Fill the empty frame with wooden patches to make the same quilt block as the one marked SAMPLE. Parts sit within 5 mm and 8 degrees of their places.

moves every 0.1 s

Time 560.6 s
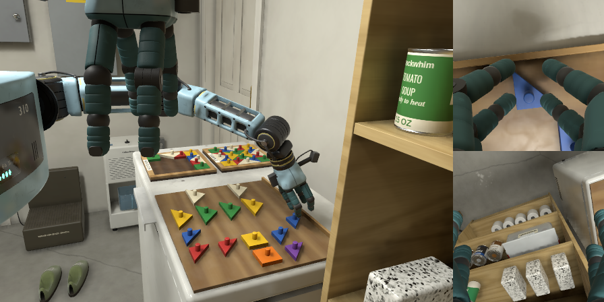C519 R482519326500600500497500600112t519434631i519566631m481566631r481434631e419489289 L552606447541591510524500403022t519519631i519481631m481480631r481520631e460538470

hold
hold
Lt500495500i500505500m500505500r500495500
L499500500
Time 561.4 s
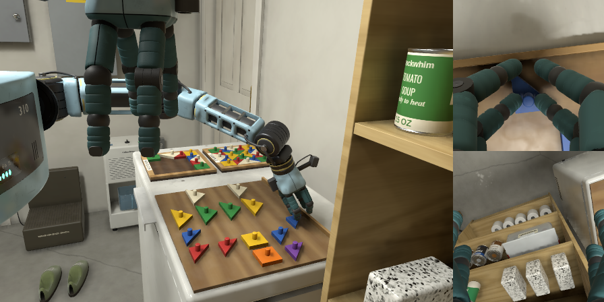C519 R482519326500600500497500600112t519434631i519566631m481566631r481434631e419489289 L552608447541591510524500403008t519512631i519487631m481487631r481513631e460539470

Lt500495500i500505500m500500501r500499500
Lt500495500i500505500m500499500r500501500
Lt500495500i500505500
Lt500499500i500501500m500503499r500497499
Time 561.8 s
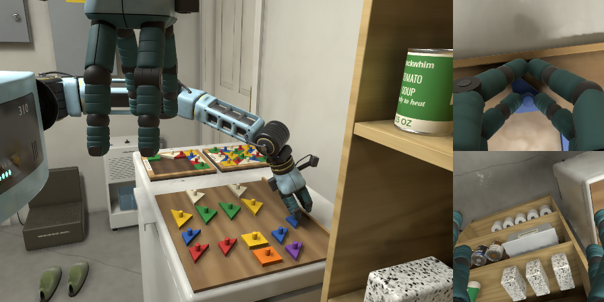C519 R482519326500600500497500600112t519434631i519566631m481566631r481434631e419489289 L552608447541591510524500403000t519507631i519492631m481486632r481513631e460539470

L498498501t500496498i500506497m500510497r500491497
L498492501i500505498m500508498r500492498
L498486501i500505498m500507498
L498480500
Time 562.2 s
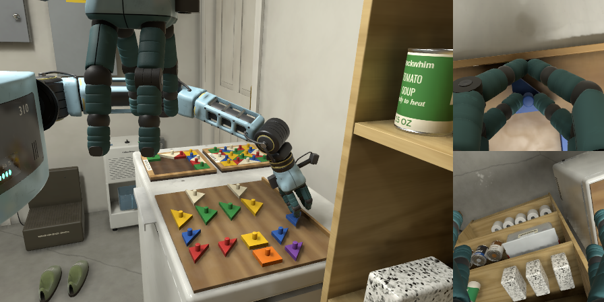C519 R482519326500600500497500600112t519434631i519566631m481566631r481434631e419489289 L552605447541591510524500403000t519505631i519493631m481488631r481512632e460538470

L499477500
L499481500
hold
hold
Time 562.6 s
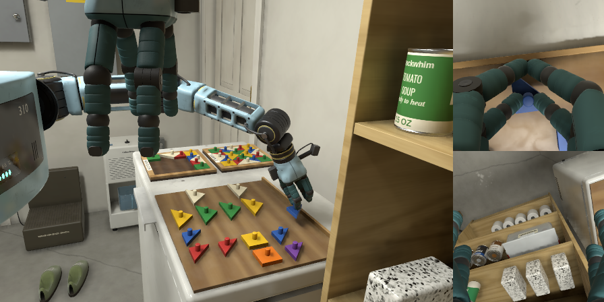C519 R482519326500600500497500600112t519434631i519566631m481566631r481434631e419489289 L552600447541591510524500403000t519505631i519493631m481488631r481512632e460536471

hold
Lt500498499i500504498
hold
L497495502
L494488506500498500500
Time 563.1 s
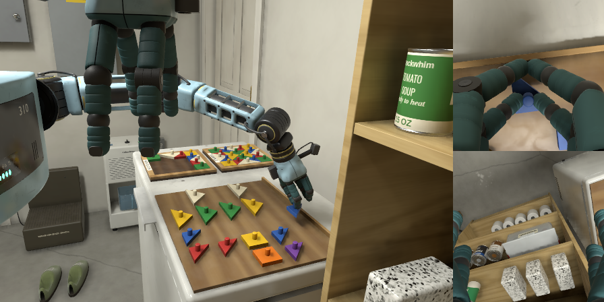C519 R482519326500600500497500600112t519434631i519566631m481566631r481434631e419489289 L552599447541591510524500403000t519506631i519493631m481488632r481512632e460535471

L487484515500495500500
L477484527500490500500
L465487541500485500500e479480542
L453490555499480500500
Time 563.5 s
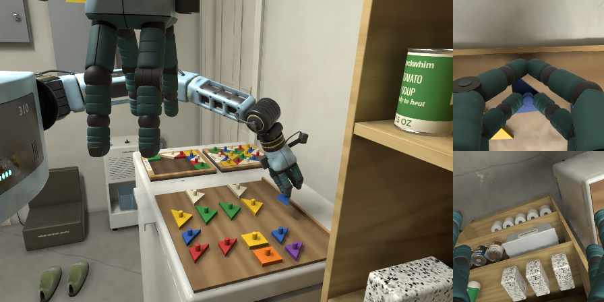C519 R482519326500600500497500600112t519434631i519566631m481566631r481434631e419489289 L544595456540590515535500406000t519506631i519493631m481488632r481512632e456531480

L445494564499476501500
L440497569499474501500i500503498
L439499570500474501500
L438500570500474501500
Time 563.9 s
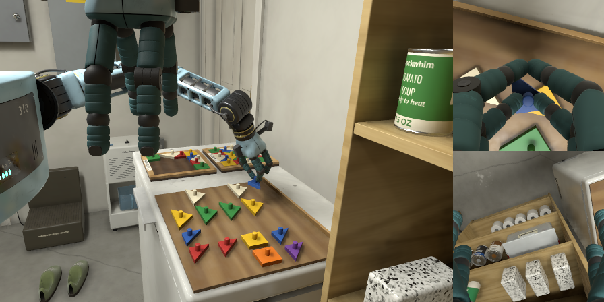C519 R482519326500600500497500600112t519434631i519566631m481566631r481434631e419489289 L525593477535590525559499419000t519506631i519492630m481488632r481512632e442527498

L438501570500473501500t500498499
L438501570500473501500
L438501570500473501500
L438500569500473501500
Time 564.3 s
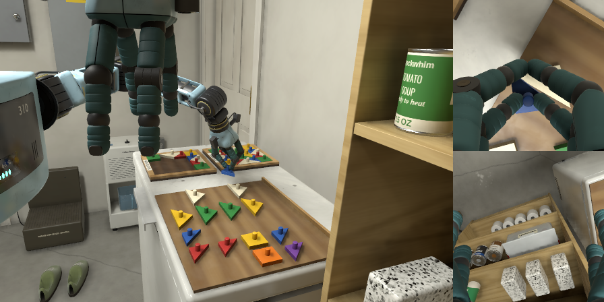C519 R482519326500600500497500600112t519434631i519566631m481566631r481434631e419489289 L507593496528590532577498436000t519505631i519492630m481488632r481512632e424530511

L438500569500473501500
L438500569501473502500
L438501569501473502500
L438501569501473501500
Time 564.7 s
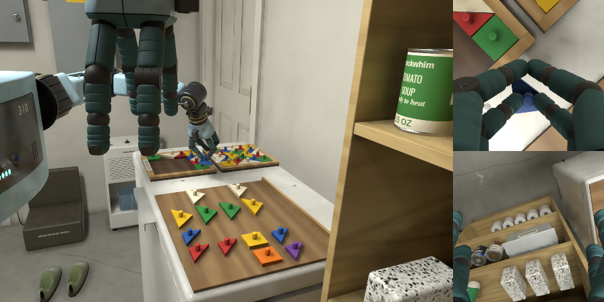C519 R482519327500600500497500600112t519434631i519566631m481566631r481434631e419489290 L485594521516591539594499465000t519506631i519492630m481488632r481512632e404537518

L437500569501473501500e447527503
L437500569501473501500e452529499
L437502568500473501500e456526496
L437506568500473501500e462522494
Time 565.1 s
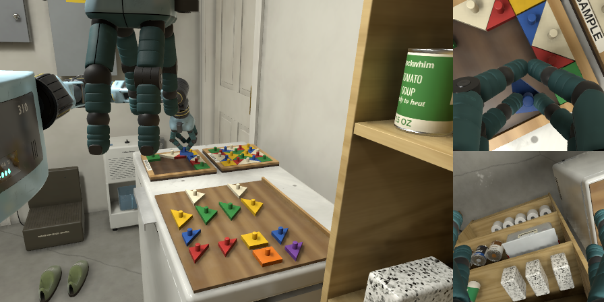C519 R482519327500600500497500600112t519434631i519566631m481566631r481434631e419489289 L464594542504591541600499493000t519506631i519492630m481488632r481512632e387546518

L440510564500474501500e470516494
L447512557501477501500e476513494
L457513546501482501500e482509495
L468513533501487501500e490505497
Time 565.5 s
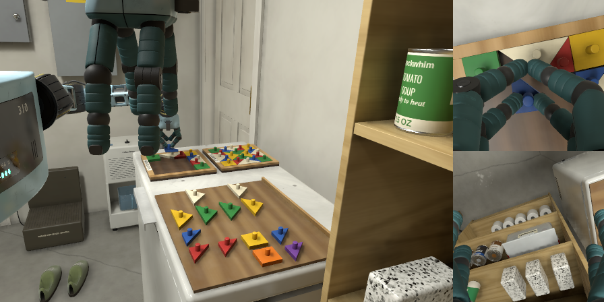C519 R482519327500600500497500600112t519434631i519566631m481566631r481434631e419489290 L448598559494591541599499517000t519506631i519492630m481488632r481512632e378551515

L479510520501491501500e494503498
L488506510
L494502504
hold
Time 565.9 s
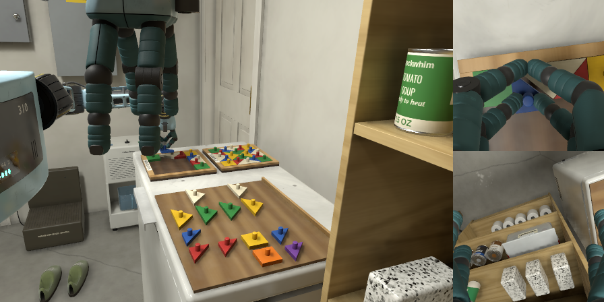C519 R482519327500600500497500600112t519434631i519566631m481566631r481434631e419489290 L444600563490591541597500523000t519506631i519492630m481488632r481512632e377552515

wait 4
L499499498
hold
L499499498
hold
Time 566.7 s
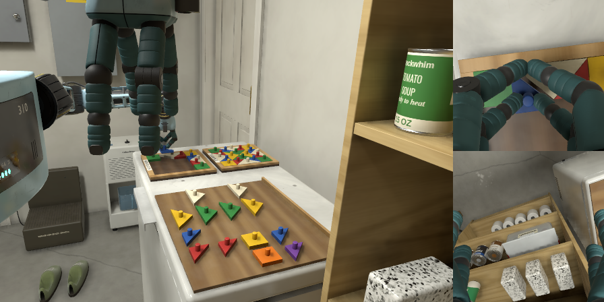C519 R482519327500600500497500600112t519434631i519566631m481566631r481434631e419489290 L443600563490591541597500523000t519506631i519492630m481488632r481512632e377552515

Lt500499499
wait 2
L498504498500499500500t500498499
L498509498500498500500
L498513498
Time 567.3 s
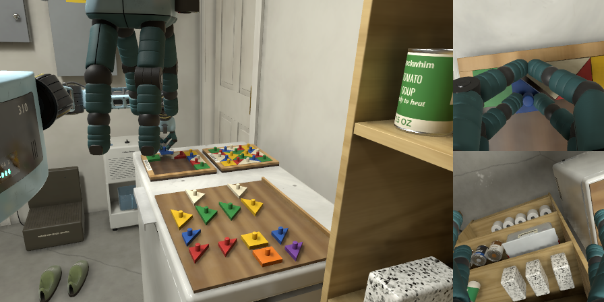C519 R482519327500600500497500600112t519434631i519566631m481566631r481434631e419489290 L443602563490591541597500524000t519506630i519493630m481488632r481512632e376552515

L498513499
L498512499
L498510499
L499508500
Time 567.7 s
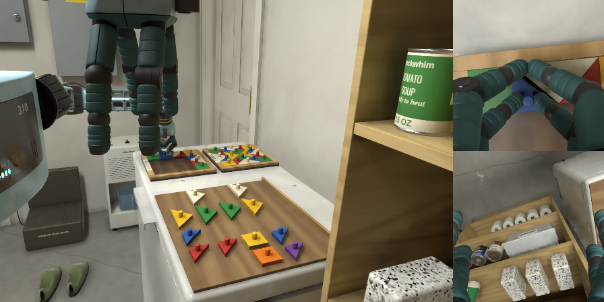C519 R482519327500600500497500600112t519434631i519566631m481566631r481434631e419489290 L443606563489591541597500525000t519506630i519493630m481488632r481512632e376552515

L499506502
L499504502
L499502502
hold
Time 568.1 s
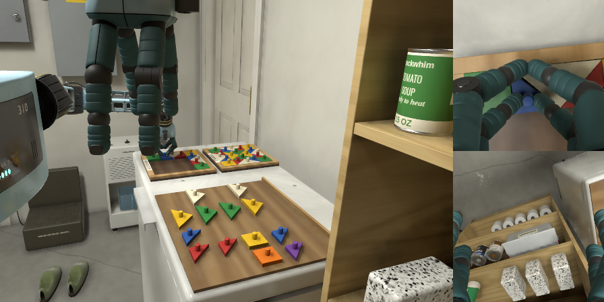C519 R482519327500600500497500600112t519434631i519566631m481566631r481434631e419489290 L443608563489591541597500525000t519506630i519493630m481488632r481512632e377552515

L499500500
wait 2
Lt500499500i500502500m500506498r500495498
Lt500506501i500496501m500500499r500500499
Lt500512501i500489501m500495500r500506500
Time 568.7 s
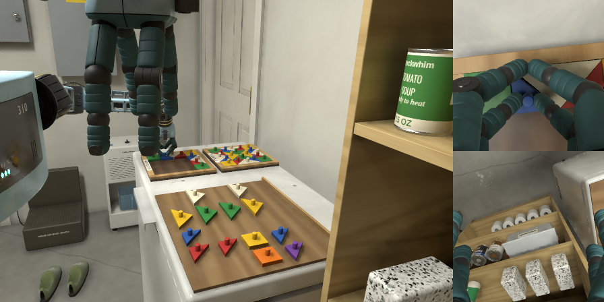C519 R482519326500600500497500600112t519434631i519566631m481566631r481434631e419489290 L443608564489591541597500525000t519506631i519492630m481488632r481512632e377552515

L499498500t500513501i500487501m500493500r500507500
L499492499t500509500i500490500m500493500r500507500
L500486498i500495500m500496500r500504500
L502479495t500501500i500499500e501502500
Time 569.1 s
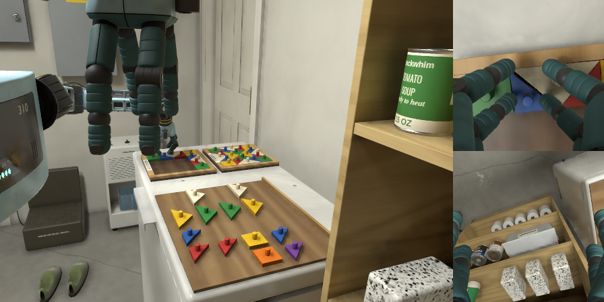C519 R482519327500600500497500600112t519434631i519566631m481566631r481434631e419489290 L443606564490591541597500525023t519520631i519480631m481481631r481519631e377551515

L505474490
L511472478501501500500
L519473464500502500500
L528478449500503500500
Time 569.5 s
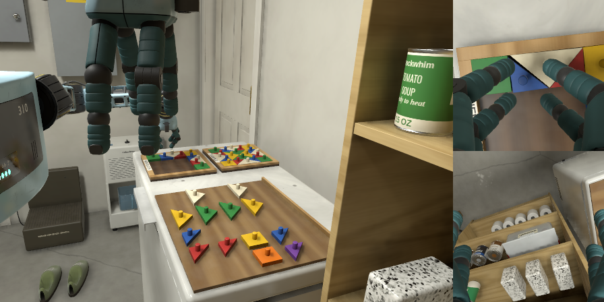C519 R482519327500600500497500600112t519434631i519566631m481566631r481434631e419489290 L446598558490591541597500524023t519520632i519480631m481480631r481520631e378551515

L535483437500504500500
L539490429500504500500
L540495426500505500500
L541498425499505500500
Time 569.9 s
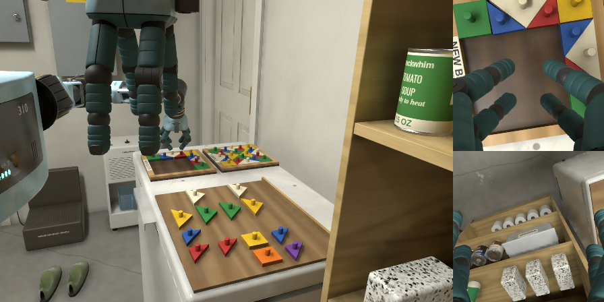C519 R482519327500600500497500600112t519434631i519566631m481566631r481434631e419489290 L460594538492590542598499519023t519520632i519480631m481480631r481520631e387545518

L541499424499505500500
L541500424499504500500
L541500424499504500500
L541500424499505500500e569471480
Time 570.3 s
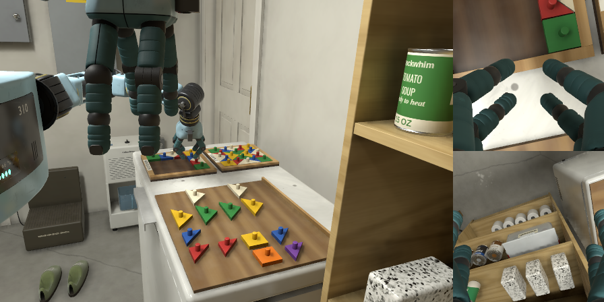C519 R482519327500600500497500600112t519434631i519566631m481566631r481434631e419489290 L474594515494590543599500514023t519520632i519480631m481480631r481520631e406537518

L541500423499505500500e568472474
L541500424499505500500e567475467
L541500424499505500500e567481459
L541503424499505499500e564487453
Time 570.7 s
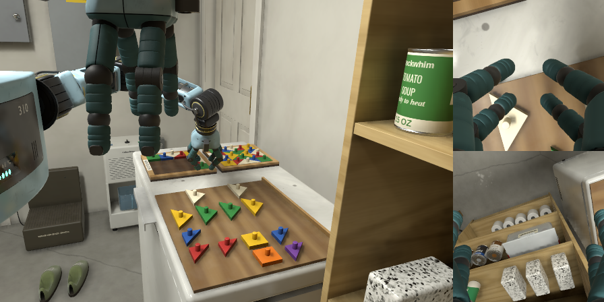C519 R482519326500600500497500600112t519434631i519566631m481566631r481434631e419489290 L489594491496590543600500509023t519520632i519480631m481480631r481520631e428529509

L541507424499505499500
L537512431499504499500
L531514440499503499500
L523514455499503499500
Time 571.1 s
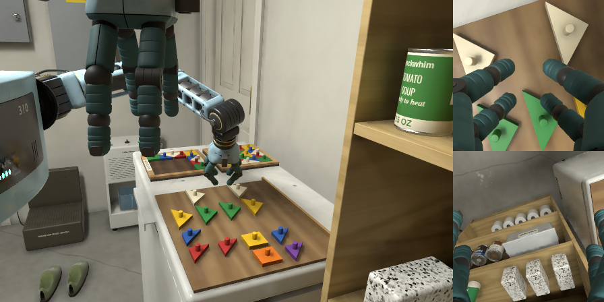C519 R482519326500600500497500600112t519434631i519566631m481566631r481434631e419489289 L502596470497590543600501504023t519520632i519480631m481480631r481520631e446527494

L516512469
L509509483
hold
hold
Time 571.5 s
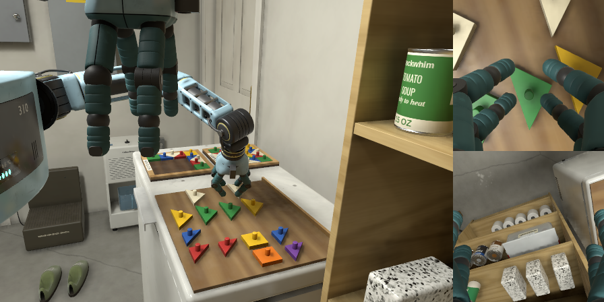C519 R482519326500600500497500600112t519434631i519566631m481566631r481434631e419489289 L506600462499590543600500503023t519520632i519480631m481480631r481520631e451529487

hold
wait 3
L499499501
L499500502
hold
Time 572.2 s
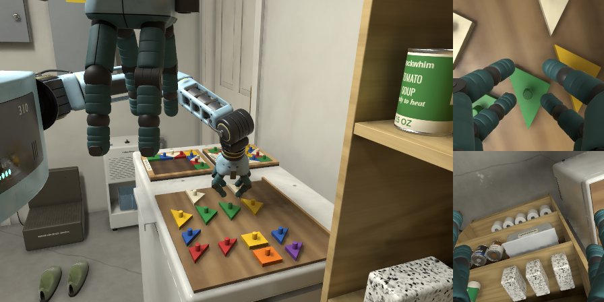C519 R482519326500600500497500600112t519434631i519566631m481566631r481434631e419489289 L507600462499590543600500503023t519520632i519480631m481480631r481520631e451529487

hold
hold
hold
L498507500
L498515499
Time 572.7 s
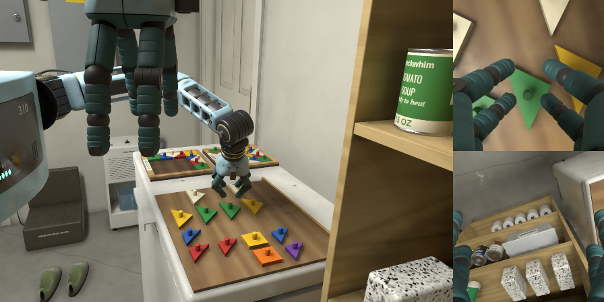C519 R482519326500600500497500600112t519434631i519566631m481566631r481434631e419489289 L507601462499590543600500503023t519520632i519480631m481480631r481520631e451530487

L498521499
L498521500
L498515500
hold
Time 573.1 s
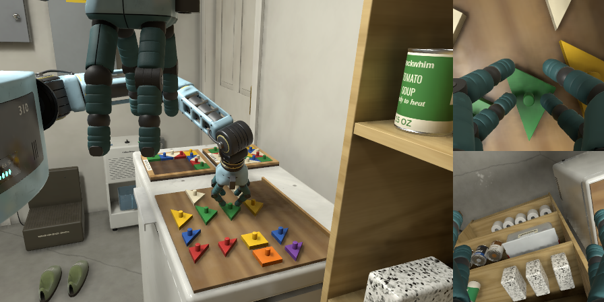C519 R482519326500600500497500600112t519434631i519566631m481566631r481434631e419489289 L506607462499590543600500503023t519520632i519480631m481480631r481520631e452532486

hold
Lt500494500i500506500m500506500r500494500
hold
Lt500494500i500506500m500506500r500494500
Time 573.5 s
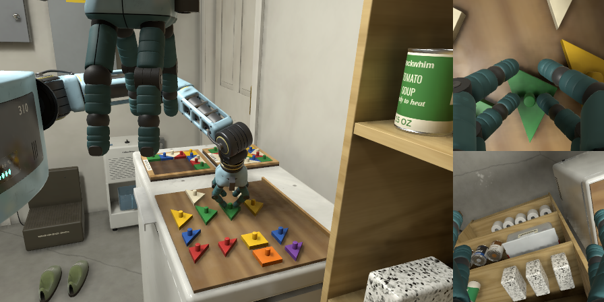C519 R482519326500600500497500600112t519434631i519566631m481566631r481434631e419489289 L506608462499590543600500503014t519515632i519485631m481485631r481515631e452533486

Lt500494500i500506500m500506500r500494500
Lt500494500i500506500m500506500r500494500
Lt500494500i500506500m500503500r500496500
Lt500494499i500506499m500501499r500499499
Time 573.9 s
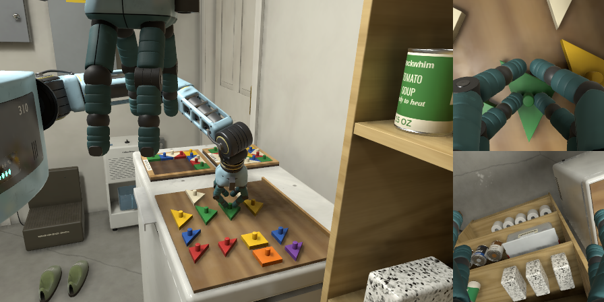C519 R482519326500600500497500600112t519434631i519566631m481566631r481434631e419489289 L506608462499590543600500503000t519508632i519491631m481488632r481513632e452533486

Lt500498499i500502499m500504498r500496498
L499499500t500497498i500505497m500509496r500491496
L499493500t500497498i500506497m500510496r500490496
L499486500m500510497
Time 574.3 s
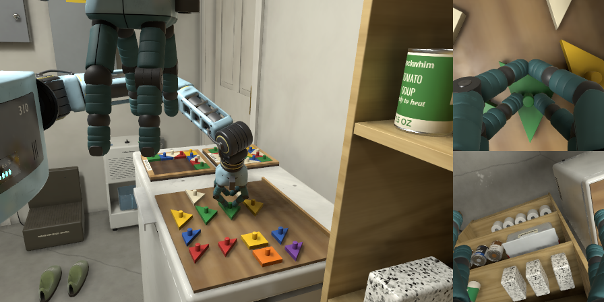C519 R482519326500600500497500600112t519434631i519566631m481566631r481434631e419489289 L506607462499590543600500503000t519506630i519493630m481488631r481512631e452533486

L499479500t500498499i500503499m500508498r500492498
L499477500
L499482500
Lr500492497
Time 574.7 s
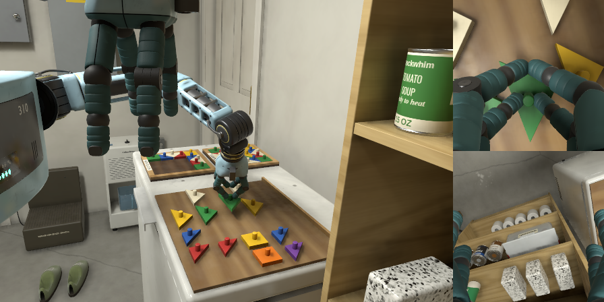C519 R482519326500600500497500600112t519434631i519566631m481566631r481434631e419489289 L506601462499590543600500503000t519506630i519493630m481488632r481512632e451530487

hold
hold
hold
L497492505499502500500
L495485511499505500500
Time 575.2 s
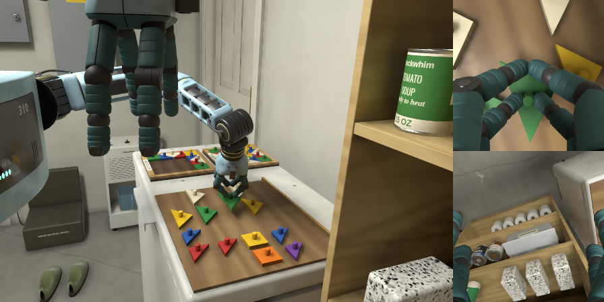C519 R482519326500600500497500600112t519434631i519566631m481566631r481434631e419489289 L506600462499590543600500503000t519506630i519493630m481488632r481512632e451529488

L489483524500511500500
L482485538500517500500e469491537
L474489554500525500500e453495550
L468492566500531500500e435503559
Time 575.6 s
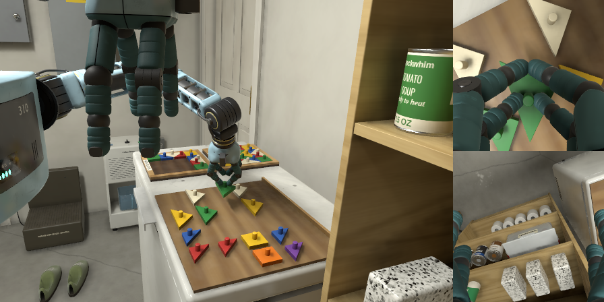C519 R482519326500600500497500600112t519434631i519566631m481566631r481434631e419489289 L502595472507591542599499485000t519506630i519493630m481488632r481512632e441527498

L464496573500534501500e420514560
L462498575500536501500e410526553
L462500575500536500500
L462500575501537500500
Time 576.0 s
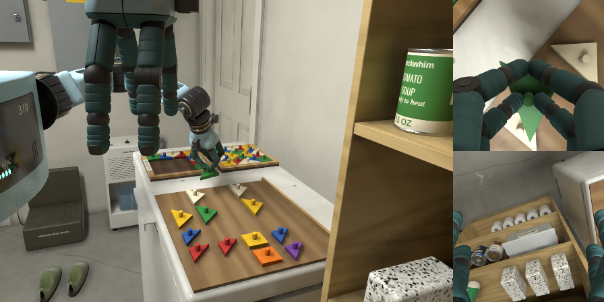C519 R482519327500600500497500600112t519434631i519566631m481566631r481434631e419489289 L490594496522591535586499449000t519506630i519493630m481488632r481512632e413533516

L461500575501537500500
L461500576501537500500e411548499
L460500576501537500500
L460501576501537499500
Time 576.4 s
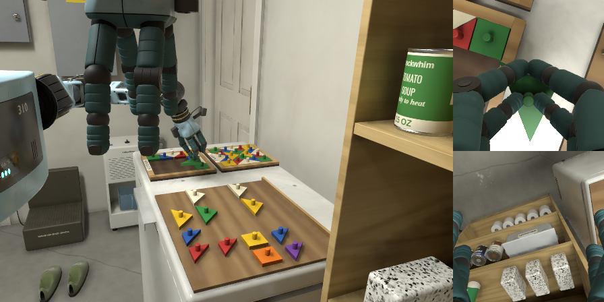C519 R482519327500600500497500600112t519434631i519566631m481566631r481434631e419489289 L477594520534591523558499419000t519506630i519493630m481488632r481512632e383548517

L460504575501537499500e453524485
L461507574502536499500e469517488
L464511567502533499500e483511492
L469513557502529499500e495506497
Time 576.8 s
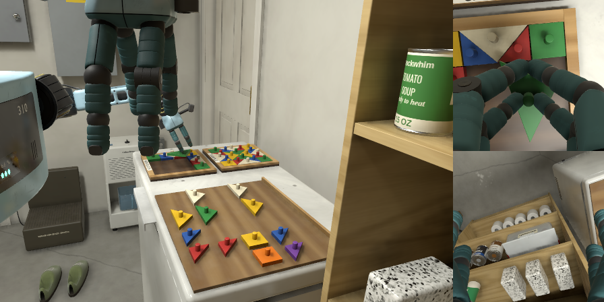C519 R482519327500600500497500600112t519434631i519566631m481566631r481434631e419489290 L465596543541591508522499402000t519506630i519493630m481488632r481512632e371555512

L476513542501522499500e500503499
L483511529501515500500
L490507516
L495503507501504500500
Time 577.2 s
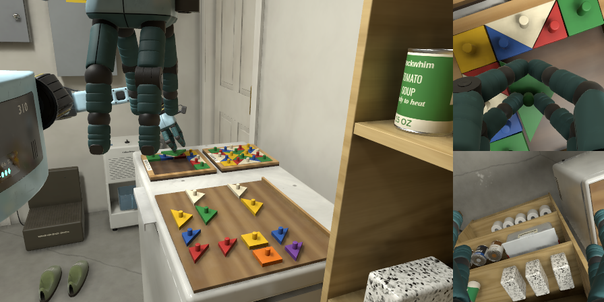C519 R482519327500600500497500600112t519434631i519566631m481566631r481434631e419489290 L458600554542591500502499400000t519506630i519493630m481488632r481512632e371555512

hold
hold
hold
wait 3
L499498498
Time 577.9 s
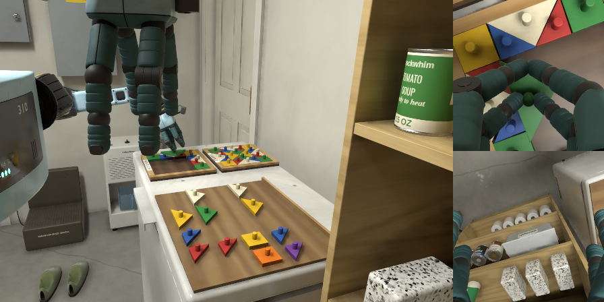C519 R482519327500600500497500600112t519434631i519566631m481566631r481434631e419489290 L458600555542591500500500400000t519506630i519493630m481488632r481512632e371555512

hold
hold
L499499498
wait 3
L499504500
